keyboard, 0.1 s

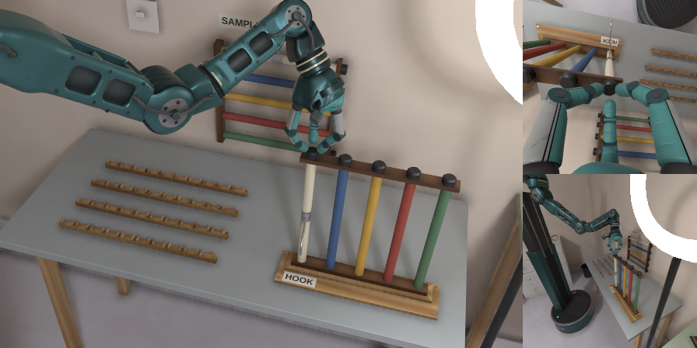R 113 679 902, -1 100 0, -80 0 60, 20, tips 0 -19 151, 16 9 151, -15 9 151. Base. Camera 1759, 1 64 76, 100 -2 0

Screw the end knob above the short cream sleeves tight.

> f1 q12 z5
